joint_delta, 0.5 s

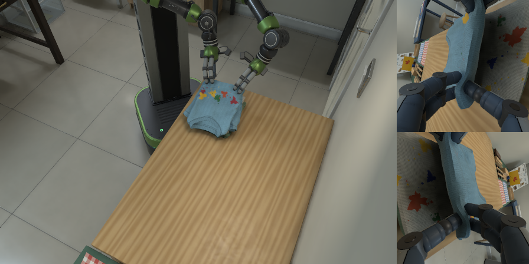R joints -57 4 65 -24 -56 101, 445 50 879, 81 -33 -48, 32 -44 84, 0, tips 0 -7 141, 12 10 145, -12 11 145. L joints 10 10 58 25 -75 -73, 527 136 879, 36 -80 -48, -46 30 -84, 0, tips 0 7 142, 12 -10 145, -12 -10 145. Torso joints 831. Base. Camera 1310 -305 1805, -56 20 -81, 34 94 -1

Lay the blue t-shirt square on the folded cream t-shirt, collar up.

R471527427494536550499t500522487i500479490m500479490 L523501457491528467500t500476486i500520490m500521490 B500500500
